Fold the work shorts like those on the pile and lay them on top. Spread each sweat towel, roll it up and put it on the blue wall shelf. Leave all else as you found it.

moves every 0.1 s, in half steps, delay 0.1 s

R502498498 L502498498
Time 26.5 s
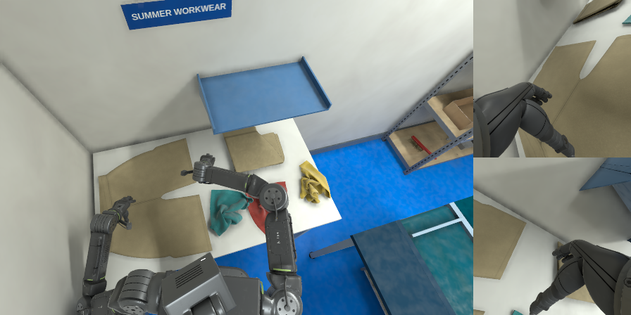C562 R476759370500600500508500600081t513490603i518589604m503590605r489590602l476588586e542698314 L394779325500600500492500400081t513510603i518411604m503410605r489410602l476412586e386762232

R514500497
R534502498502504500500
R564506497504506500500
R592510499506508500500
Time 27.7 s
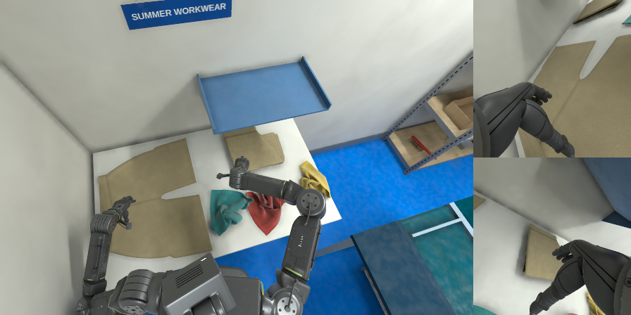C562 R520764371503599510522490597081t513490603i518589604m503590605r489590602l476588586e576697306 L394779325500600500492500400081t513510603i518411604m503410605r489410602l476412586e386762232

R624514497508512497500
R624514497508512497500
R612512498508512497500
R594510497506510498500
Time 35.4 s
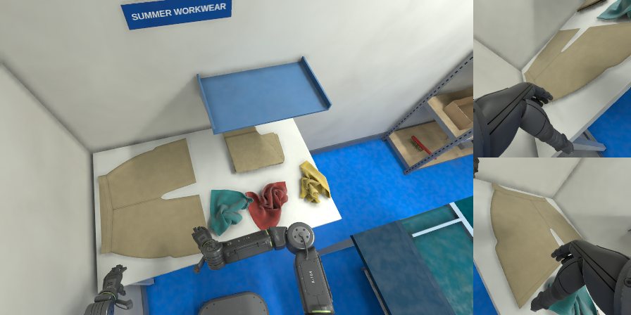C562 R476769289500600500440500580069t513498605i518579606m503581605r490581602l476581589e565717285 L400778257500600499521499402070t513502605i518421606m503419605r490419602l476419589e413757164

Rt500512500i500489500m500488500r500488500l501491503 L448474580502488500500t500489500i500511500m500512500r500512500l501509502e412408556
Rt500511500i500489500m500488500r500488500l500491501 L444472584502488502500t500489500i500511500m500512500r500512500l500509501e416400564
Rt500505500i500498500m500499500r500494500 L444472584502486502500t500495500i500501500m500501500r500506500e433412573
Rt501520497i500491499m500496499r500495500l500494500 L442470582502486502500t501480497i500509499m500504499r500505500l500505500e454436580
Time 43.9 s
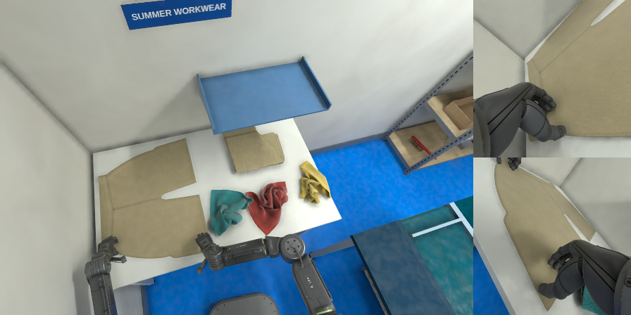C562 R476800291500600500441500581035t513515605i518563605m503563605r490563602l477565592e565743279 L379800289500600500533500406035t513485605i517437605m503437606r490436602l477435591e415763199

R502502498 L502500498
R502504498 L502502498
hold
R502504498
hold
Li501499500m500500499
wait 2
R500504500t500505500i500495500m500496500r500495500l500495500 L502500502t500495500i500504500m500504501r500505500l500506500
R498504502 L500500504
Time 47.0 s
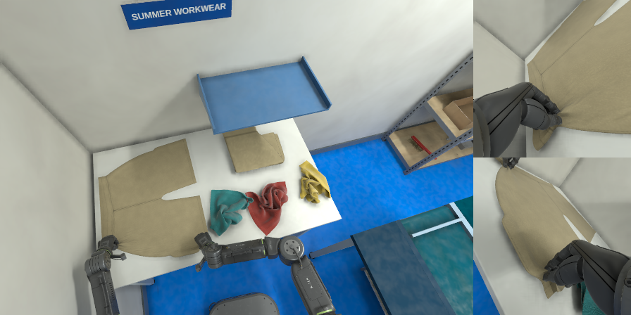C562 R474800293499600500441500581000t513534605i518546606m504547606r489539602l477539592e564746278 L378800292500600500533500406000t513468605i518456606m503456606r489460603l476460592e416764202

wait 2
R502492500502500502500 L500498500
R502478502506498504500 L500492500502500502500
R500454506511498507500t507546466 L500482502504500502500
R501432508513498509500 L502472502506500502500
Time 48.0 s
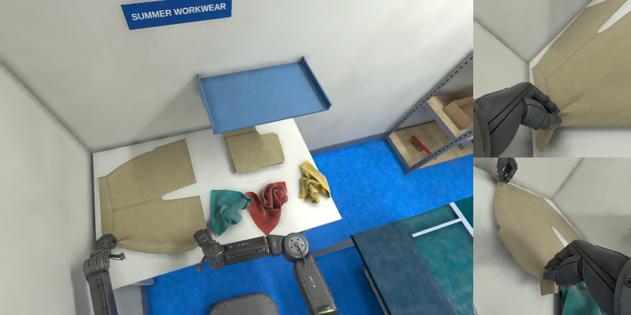C562 R473784296491599511440486579000t513535605i518546607m505547606r489539602l477539592e567739281 L378794293498600505533505406000t513467605i518455606m503456606r489460603l476460592e415763201

R496420522517498515500 L501466508508500503500
R494420525519498515500 L501464508508500503500
R494424529521498515500 L501466508508500503500i497527484
R492426533521496517500e508470503 L501466508508500503500
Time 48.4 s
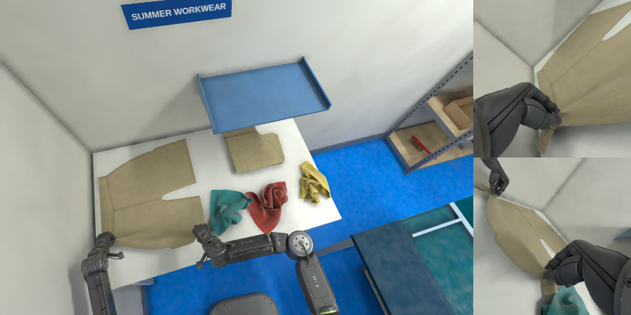C562 R471771300483596521441473576000t513535605i518547607m505547606r489539602l477539592e569734281 L377789295496599510533510406000t513467605i518455606m503456606r489460603l476460592e414762201

R491428537521496517500e508472503 L501468508508500503500
R491430541519496517500 L501468510510500503500
R489434543519496517500 L501468512510500503500
R487436547519498517500 L501468514510500503500
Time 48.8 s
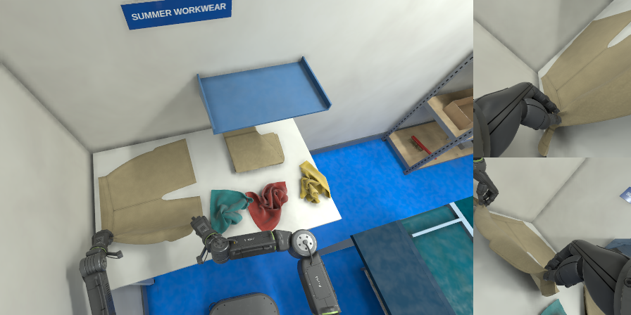C562 R469760308474591531442459571000t513535605i518547607m505547606r489539602l477539592e571730282 L377784297495599515533516407000t513467605i518455606m503456606r489461603l476460592e414761202

R486440551519498517500 L501470514510500503500m501515491
R486444555519498517500 L501470514510500503500
R484448557519498517500 L499470514510500503500
R484452557519498515500e486492497 L499470514510500503500
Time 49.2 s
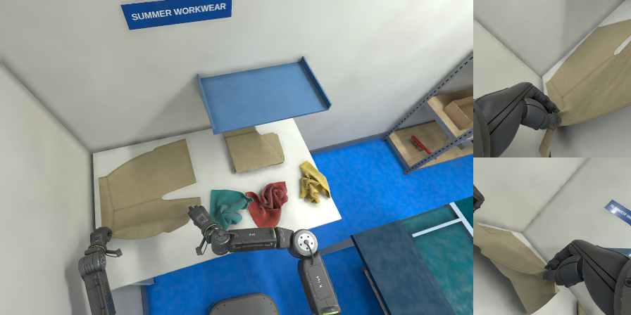C562 R466750317466585540446447565000t513535605i518547607m505547606r489539602l477539592e570729282 L376779300493598520532521408000t513467605i518455606m504456606r489461603l476460592e414761203

R486460551517498513500 L501476514508500503500
R489470541513498509500 L501480510506500504500
R496482524509500507500
R499490512
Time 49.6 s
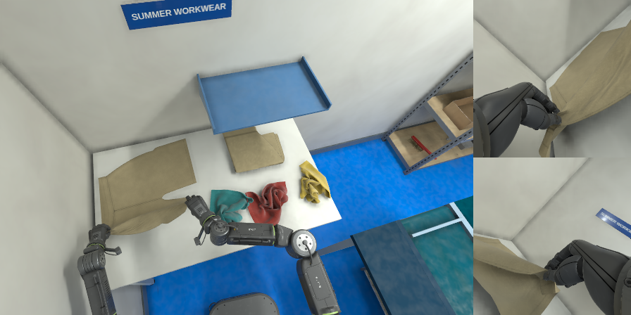C562 R463745325461579546448439560000t513535605i518547607m505547606r489539602l477539592e569728281 L376776302491597524532525409000t513467605i518455606m504456606r489461603l476460592e414760204

hold
hold
hold
hold
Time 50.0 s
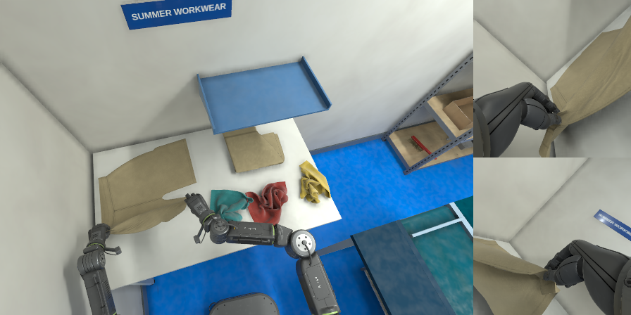C562 R463744326460579547449438560000t513535605i518547607m505547606r489539602l477539592e568728281 L376776302491597524532526409000t513467605i518455606m504456606r489461603l476460592e414760204

hold
R506498498
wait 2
R504496498
hold
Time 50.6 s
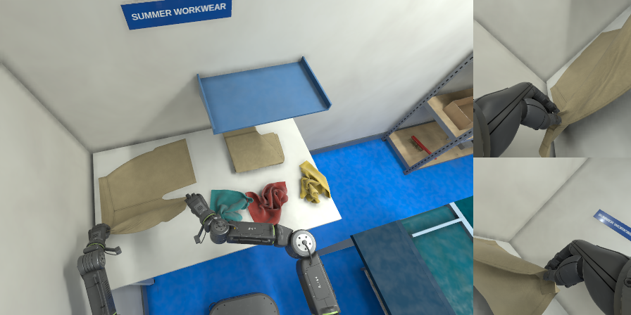C562 R463744326460579547449438560000t513535605i518547607m505547606r489539602l477539592e569728281 L376776302491597524532526409000t513467605i518455606m504456606r489461603l476460592e414760204

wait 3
B502500500
B508500501
B517499502
R502502502 B527499503
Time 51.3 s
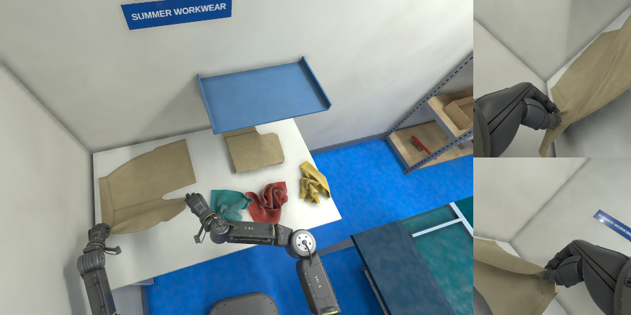C562 R463744327460578547449438559000t513535605i518547607m505547606r489539602l477539592e568728285 L375775304491597524532526409000t513467605i518455606m504456606r489461603l476460592e414761208

B535498504
B541498505
B546498506
B550498507
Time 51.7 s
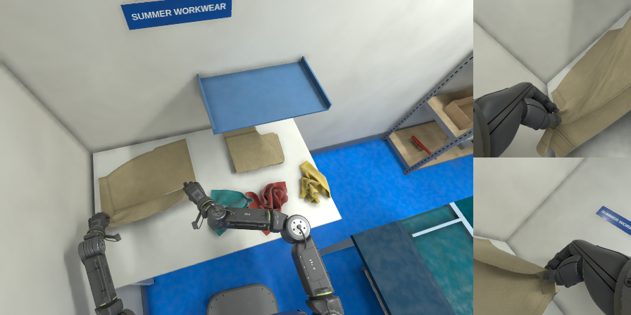C562 R458745343459579546448438559000t513535605i518547607m505547606r489539602l477539592e564728303 L372776318491597524533526409000t513467605i518455606m504456606r489461603l476460592e411761223

B553498507
B554498507
B554498507
B552498506
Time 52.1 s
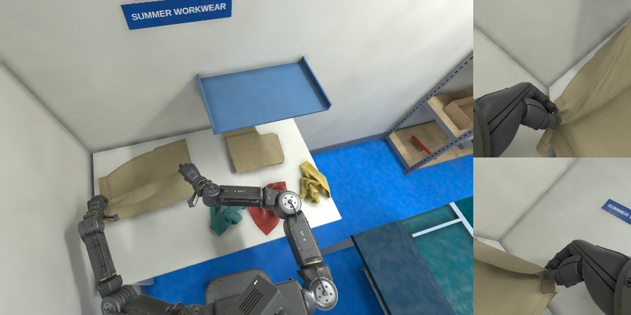C562 R451745364458579546447438558000t513535605i518547607m505547606r489539602l477539592e558728327 L365776338490597524535526410000t513467605i518455606m504456606r489461603l476460592e407761244

B548498506
B543498505
B536498505
B529499504
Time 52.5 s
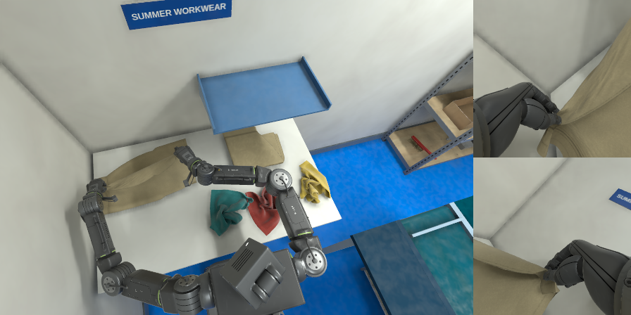C562 R445745383458579545446438557000t513535605i518547607m505547606r489539602l477539592e553728346 L359776355490597523537526411000t513467605i518455606m504456606r489461603l476460592e403760260

B521499503
B512499501
hold
hold
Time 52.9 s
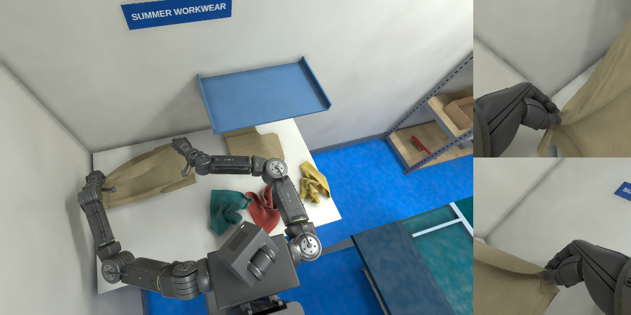C562 R443745390457579544445438557000t513535605i518547607m505547606r489539602l477539592e551728352 L357776362490597523537525411000t513467605i518455606m504456606r489461603l476460592e401760265

hold
hold
hold
hold
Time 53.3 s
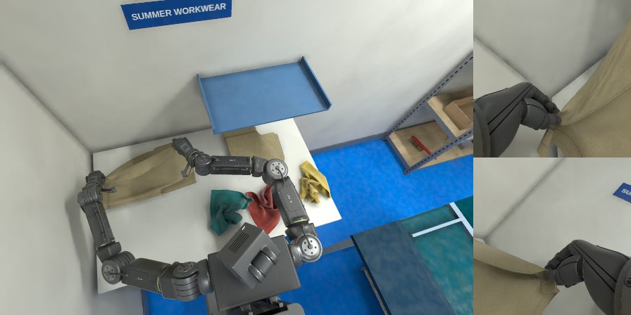C562 R443744390457579545446438557000t513535605i518547607m505547606r489539602l477539592e551728352 L357776361490597524537526411000t513467605i518455606m504456606r489461603l476460592e402760266

hold
hold
hold
hold
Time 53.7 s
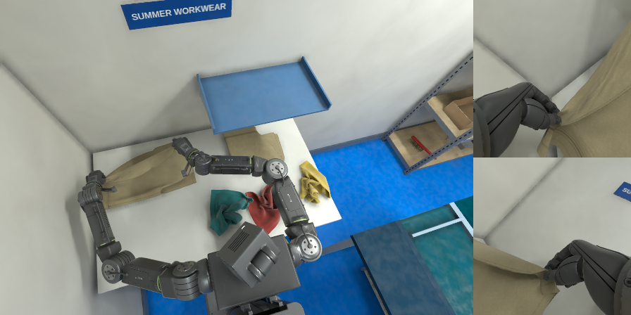C562 R443744390457579545446438557000t513535605i518547607m505547606r489539602l477539592e551728352 L357776361490597524537526411000t513467605i518455606m504456606r489461603l476460592e402760266

R502506506 L502502502498498500500
R501514514502502502500 L502508506498498498500
R498526528504504504500 L501516510496496498500
R497536536506504506500 L501522512494494496500
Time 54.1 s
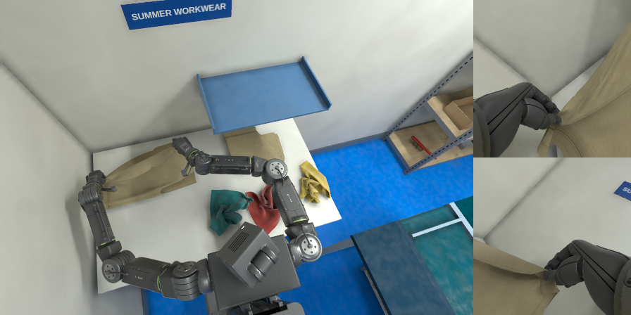C562 R443746391457578545446438557000t513535605i518547607m505547606r489539602l477539592e550730352 L357777362490597523538525411000t513467605i518455606m504456606r489461603l476460592e402761267

R495542542509504507500 L499524514492492497500
R497542544509504507500 L499524514492492497500
R499536538507504508500 L501520514492494497500
R500528528 L501514510
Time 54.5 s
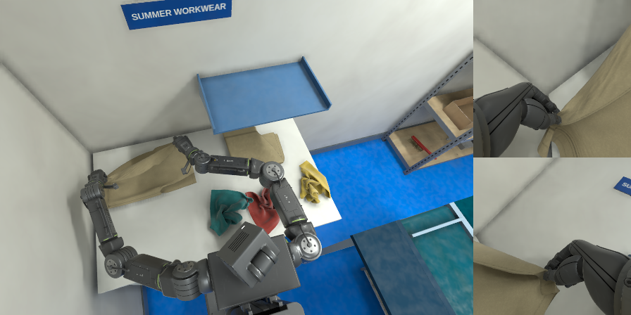C562 R441753399455575549450434555000t513535605i518547607m505547606r489539602l477539592e548737351 L357781364492598518542520412000t513467605i518455606m504456606r489461603l476460592e403761272

R501516516504502504500 L502508506
L502502502498498500500
hold
hold
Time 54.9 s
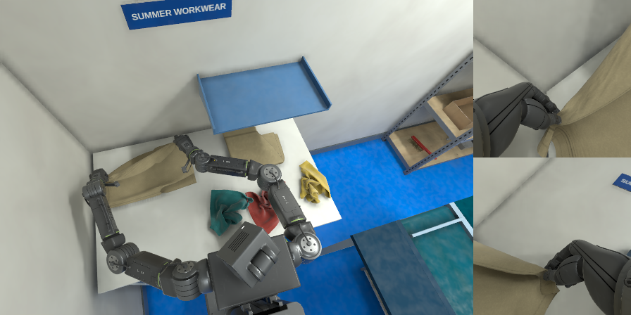C562 R441756402455573551452432555000t513535605i518547607m505547606r489539602l477539592e547739350 L357783366492598516544517412000t513467605i518455606m504456606r489461603l476460592e404761274

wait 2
R502498498
hold
R504498498 L504498498
R508498499 L506498500 B500500501
R514498501500502500500 L510498505500502500500 B501500504
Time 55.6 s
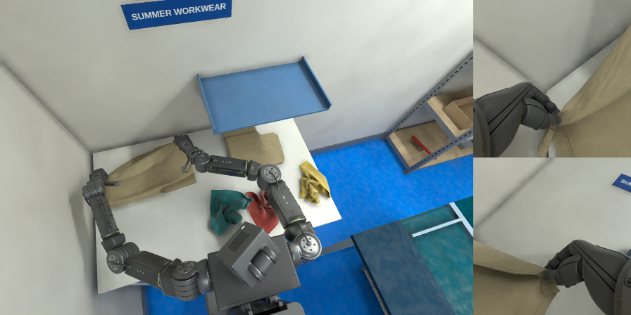C562 R441756402455573551452431554000t513535605i518547607m505547606r489539602l477539592e547739350 L357783365492599515544517412000t513467605i518455606m504456606r489461603l476460592e404761274

R520498503500504500500 L517498511 B503500507
R528498504e519496507 L523498516500504500500 B504500509
R534498506500506500500e527496508 L528498522500506500500 B504500511
R544498505500508500500e531494512 L534498526500508500500 B505500513
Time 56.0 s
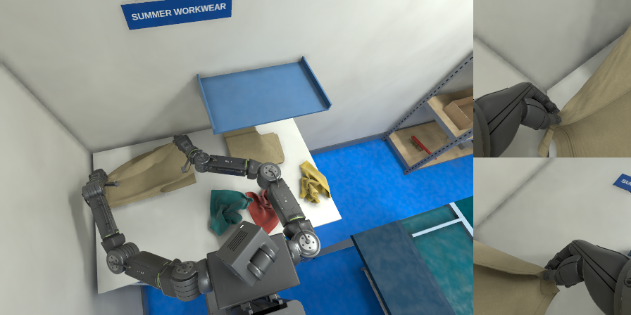C562 R440756402455573551451432554000t513535605i518547607m505547606r489539602l477539592e547739353 L356783365492599515544517412000t513467605i518455606m504456606r489461603l476460592e404761274

R550496504500508500500e537502511 L540496529502508500500 B506500515
R557498508500510500500e543504511 L545496535502510500500 B506501517
R561498510500510500500e545500513 L549498541500510500500 B507501519
R565498509500510500500e547504513 L553498542500512500500 B508500521
